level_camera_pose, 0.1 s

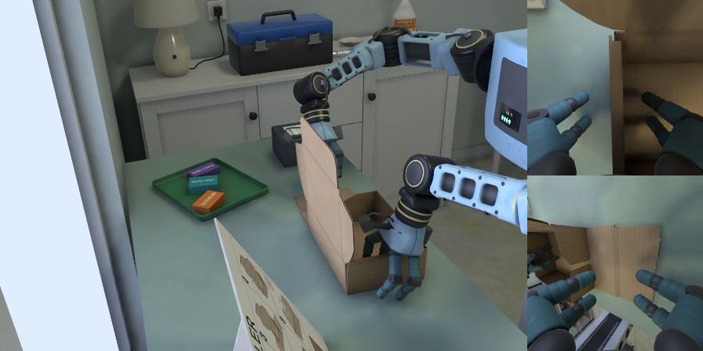R 112 608 1125, 11 82 -56, -16 57 80, 45, tips 19 -29 114, 19 32 117, -19 32 117, -19 -33 118. L 176 645 800, -34 94 -4, -19 -3 98, 65, tips 19 41 125, 19 -40 124, -19 -40 124, -19 52 125. Base. Camera 661, -3 46 89, 100 6 0
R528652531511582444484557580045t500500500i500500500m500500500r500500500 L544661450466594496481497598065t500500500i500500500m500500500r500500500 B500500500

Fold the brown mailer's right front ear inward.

R528653531511582444484557580041t500502498i500496495m500496495r500505494 L544663450466594494481500598065r500504501
